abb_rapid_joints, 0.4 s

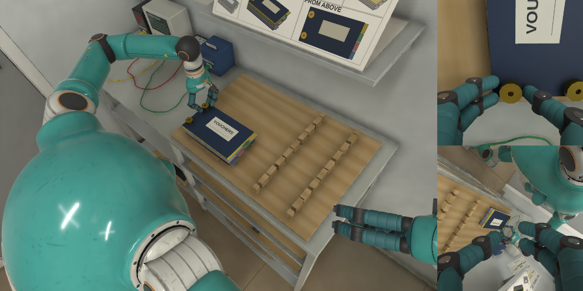R joints 2 88 58 100 -28 110 84, 287 -369 363, -14 79 -60, -65 38 66, 19, tips 0 -19 145, 12 18 146, -12 18 147. L joints 78 71 -51 119 -96 93 -117, 444 225 76, 0 -1 -100, -100 2 0, 28, tips 0 24 146, 12 -21 146, -12 -21 147. Torso joints 401. Base. Camera 94 -389 786, 30 51 -81, 72 -67 -16
T_ROB_R: MoveAbsJ [2.0,87.5,57.7,99.9,-27.5,110.1,84.5], vmax, fine, tool0;
T_ROB_R: g_MoveTo 19.4;
T_ROB_R: Set_thumb [0.0,-18.9,145.2];
T_ROB_R: Set_index [11.5,17.7,146.3];
T_ROB_R: Set_middle [-11.5,17.6,146.8];
T_ROB_L: MoveAbsJ [78.4,71.4,-50.8,119.1,-96.1,92.9,-116.9], vmax, fine, tool0;
T_ROB_L: g_MoveTo 27.5;
T_ROB_L: Set_thumb [0.0,23.6,145.7];
T_ROB_L: Set_index [11.5,-21.1,146.5];
T_ROB_L: Set_middle [-11.5,-21.0,146.8];
Set_torso [400.7];
Set_base [0.0,0.0,0.0];

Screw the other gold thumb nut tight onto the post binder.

T_ROB_R: g_MoveTo 19.5;
T_ROB_R: Set_thumb [0.0,-19.8,145.7];
T_ROB_R: Set_index [11.5,17.4,146.3];
T_ROB_R: Set_middle [-11.5,17.5,146.8];
T_ROB_L: MoveAbsJ [76.5,70.7,-48.2,119.3,-96.9,94.0,-64.5], vmax, fine, tool0;
T_ROB_L: g_MoveTo 28.0;
T_ROB_L: Set_thumb [0.0,22.8,145.7];
T_ROB_L: Set_index [11.5,-22.1,146.4];
T_ROB_L: Set_middle [-11.5,-22.0,146.7];
Set_base [0.0,0.1,0.0];
